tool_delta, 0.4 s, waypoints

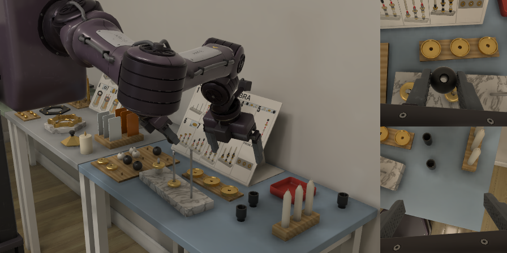R 113 439 1027, 23 90 36, 84 0 -55, 110. L -56 530 1354, 52 80 31, 51 0 -86, 34. Base. Camera 709, 0 34 94, 100 0 0

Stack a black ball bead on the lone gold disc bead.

R500500500 L491531490500500500494 B500500500
